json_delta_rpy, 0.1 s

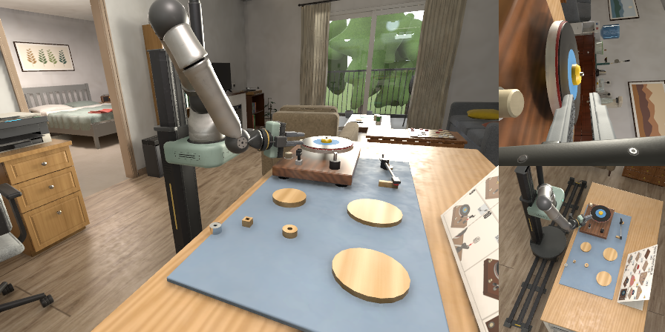R 433 -35 123, 64 76 -11, 7 8 99, 16. Base. Camera 668 -895 343, -42 84 -33, 90 43 -4

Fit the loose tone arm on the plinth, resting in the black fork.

{"arm": {"position": {"x": 0.8, "y": 0.2, "z": 11.0}}}
